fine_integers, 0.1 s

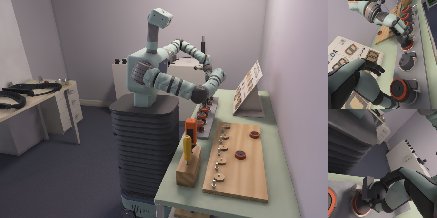R 354 111 91, 0 0 -100, -74 67 0, 34, tips 13 14 105, 20 61 105, 5 60 106. L 364 297 120, 0 -1 -100, -71 71 -1, 66, tips 13 0 105, 20 -78 106, 5 -79 106. Base. Camera 542 -1339 661, -29 87 -40, 96 29 -5
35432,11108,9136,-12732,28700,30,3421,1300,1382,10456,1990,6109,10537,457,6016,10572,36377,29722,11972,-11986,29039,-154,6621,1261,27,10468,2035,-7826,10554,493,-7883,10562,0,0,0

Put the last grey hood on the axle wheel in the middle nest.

35424,11193,9074,-13029,28571,22,1922,1406,3575,9970,1879,5051,10319,449,4886,10227,36389,29754,11945,-11991,29039,-160,6623,1268,27,10469,2025,-7920,10550,488,-7904,10562,1,-8,0
